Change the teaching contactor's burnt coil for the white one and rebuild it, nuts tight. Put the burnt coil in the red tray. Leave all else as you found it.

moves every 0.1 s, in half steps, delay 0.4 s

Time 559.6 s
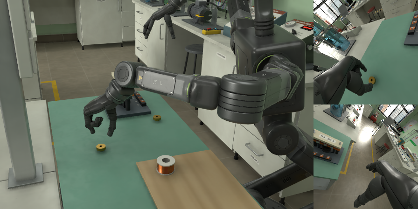C525 R504583606500600500400500500096t515488623i521606624m504606625r487607622l472604602e590536657 L460622466500600500596500474024t515481624i515426626m506457574r490460566l478461560e546570412

L508468555502490501500t500513500i500487500
L511458573500484500500
L513450586500480500500
L513446591500480500500e458454554
L513446591500480500500e457450561
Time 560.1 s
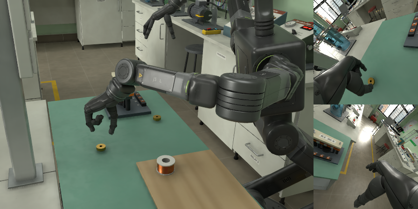C525 R504583606500600500400500500096t515488623i521606624m504606625r487607622l472604602e590536657 L460621469500600500597500476031t515485624i515421626m506457574r490460566l478461560e545569413

L515446593500480500500e458448570
L515450593500480500500
L514454594500480500500
L514462597500478500500
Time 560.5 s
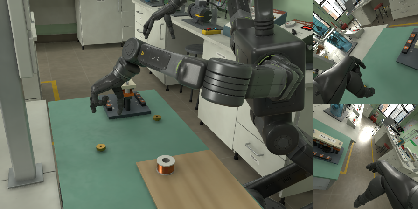C525 R504583606500600500400500500096t515488623i521606624m504606625r487607622l472604602e590535657 L462612486500600500599500489045t515494624i515412626m506457574r490460566l478461560e538562422

L516474601500476500500
L516486604499476502500e468468607
L516494601499478502500e474474610
L515496598500478500500e478484611
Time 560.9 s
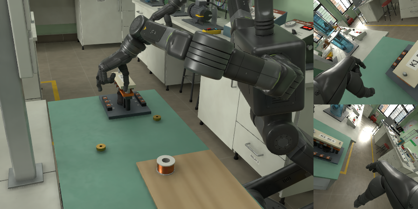C525 R504583606500600500400500500096t515488623i521606624m504606625r487607622l472604602e589535657 L465600508500600500600500506045t515494624i515412626m506457574r490460566l478461560e527550442

L513496591502480501500e486490602
L510498567502484501500
L507496543500490500500
L506496518
